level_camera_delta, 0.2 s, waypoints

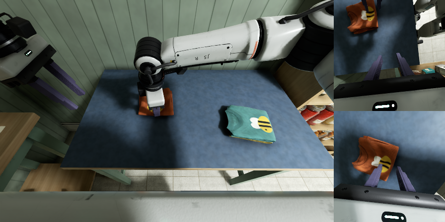R -45 413 315, -3 98 21, 19 21 -96, 49. L -288 308 268, 26 97 0, -1 0 -100, 48. Base. Head 0 54. Camera 479, 0 81 58, 100 0 0

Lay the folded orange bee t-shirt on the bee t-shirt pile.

R494504498500514502500 L501500500501500499500 B499500500
